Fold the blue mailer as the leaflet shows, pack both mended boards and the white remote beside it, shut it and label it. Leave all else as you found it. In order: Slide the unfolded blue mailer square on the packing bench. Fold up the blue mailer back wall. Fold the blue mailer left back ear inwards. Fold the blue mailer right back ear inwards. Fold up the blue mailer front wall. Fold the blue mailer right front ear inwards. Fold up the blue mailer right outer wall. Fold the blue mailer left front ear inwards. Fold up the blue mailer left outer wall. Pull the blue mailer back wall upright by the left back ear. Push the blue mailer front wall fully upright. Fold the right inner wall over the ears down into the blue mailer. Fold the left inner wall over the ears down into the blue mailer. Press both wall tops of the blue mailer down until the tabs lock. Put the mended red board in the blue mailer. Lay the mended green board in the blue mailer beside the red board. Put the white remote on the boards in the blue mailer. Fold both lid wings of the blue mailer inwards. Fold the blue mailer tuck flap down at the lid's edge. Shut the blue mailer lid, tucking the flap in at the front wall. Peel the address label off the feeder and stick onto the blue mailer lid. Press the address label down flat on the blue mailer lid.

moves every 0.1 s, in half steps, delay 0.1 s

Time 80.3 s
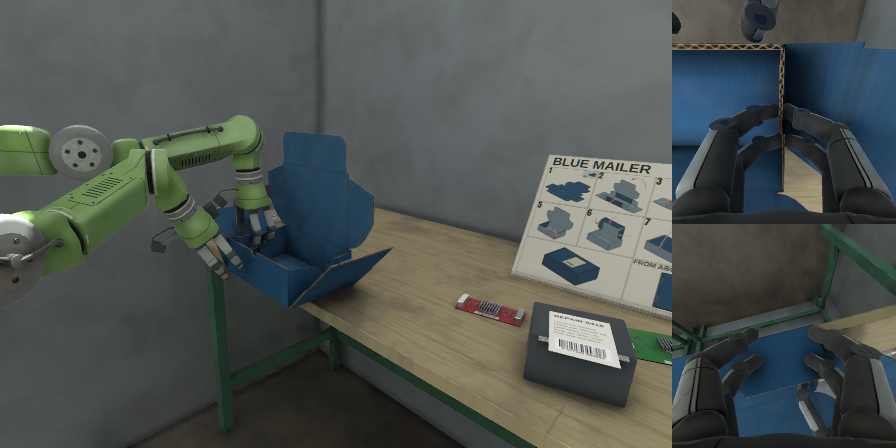C516 R440578451534583545443480579055t518464646i518535646m482534646r482465647e405537348 L453577479507600506436500577000t518502644i518488644m482493639r482507639e383519435

Lt500491492i500514494
Rm500508501 Lt500490490
Rm500508501 Lt500486489
R500496500m500508501 Lt501483488i500513495
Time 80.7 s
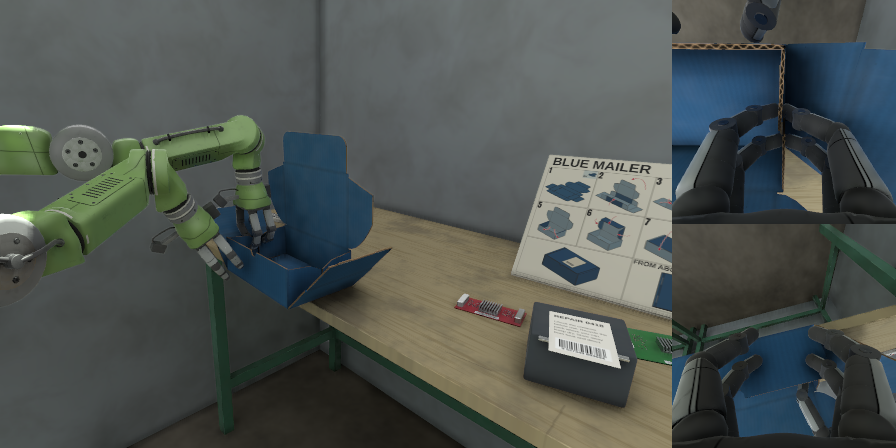C516 R440578451534583545443480579055t518464646i518535646m482534646r482465647e405537348 L453577479507600506436500577000t518503642i518489644m482493639r482507639e383519436

R487494489m500508501 L497508497t501482489
R476490474m500508501 L497510497
R487490461494500504500m500501500 L497510497
R514488452488498508500m500495500 L497512497
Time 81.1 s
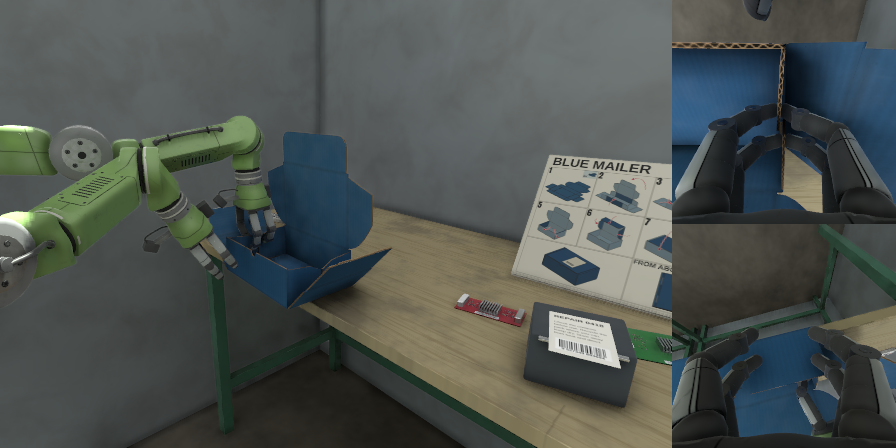C516 R437577448534583545443480580055t518464646i518535646m482542647r482465647e404537345 L453577479507600506436500577000t519501642i518487644m482493638r482507639e382519435

R546484440482494513500m500494499
R566482424477492515500 L497514497
R581476413472492517500
R589474405470492519500m500499500
